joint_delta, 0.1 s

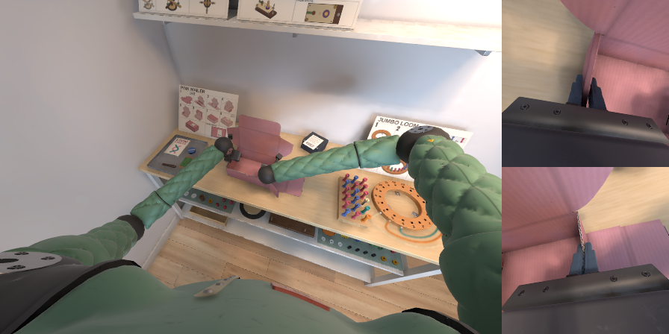R joints 76 24 -119 104 19 -80 120, 745 -35 55, 72 -17 -67, -23 -97 0, 2. L joints 23 30 -35 101 27 -78 23, 791 199 47, 43 -10 -90, -23 -97 0, 12. Torso joints 846. Head 8 50. Camera 134 11 800, 63 9 -77, 14 -99 0

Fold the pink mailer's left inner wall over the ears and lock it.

R498499498496499507498498 L498497496482506512490495 T498
